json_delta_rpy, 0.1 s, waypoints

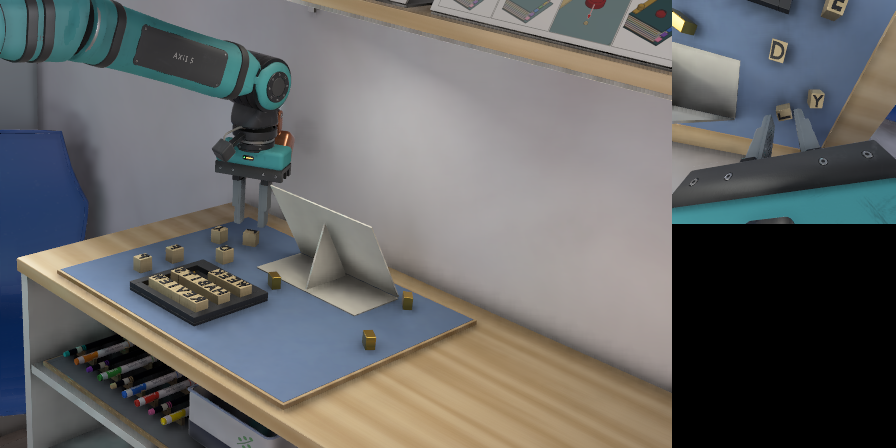R 777 29 838, 0 0 -100, -44 90 0, 29. Camera -392 -1174 1490, 70 61 -36, 68 -73 7

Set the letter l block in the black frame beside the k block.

{"arm": {"position": {"x": 1.1, "y": -0.7, "z": -17.6}, "rotation": {"roll": -0.2, "pitch": 0.1, "yaw": 0.8}}}
